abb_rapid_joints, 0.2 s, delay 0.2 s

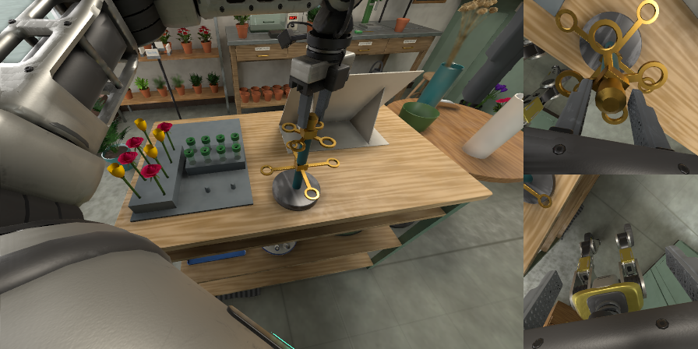R joints 144 30 -104 101 -42 97 -112, 327 -96 422, 0 0 -100, 0 -100 0, 110. L joints 111 30 -100 88 -72 92 121, 478 128 263, 0 0 -100, 91 -42 0, 39. Torso joints 473. Base. Head 30 48. Camera 108 39 484, 58 33 -74, 50 -87 0
T_ROB_R: MoveAbsJ [144.4,30.2,-103.5,101.1,-41.8,96.9,-111.8], vmax, fine, tool0;
T_ROB_R: g_MoveTo 110.0;
T_ROB_L: MoveAbsJ [110.7,30.3,-99.9,87.6,-72.5,91.6,120.8], vmax, fine, tool0;
T_ROB_L: g_MoveTo 39.1;
Set_torso [473.1];
Set_base [0.0,0.0,0.0];
Set_head [30.0,48.0];

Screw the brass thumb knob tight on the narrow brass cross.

T_ROB_R: MoveAbsJ [144.4,30.1,-103.5,101.0,-41.8,97.0,-111.8], vmax, fine, tool0;
T_ROB_L: MoveAbsJ [114.3,29.5,-105.2,87.4,-69.0,88.6,164.9], vmax, fine, tool0;
Set_base [-0.1,0.0,0.0];
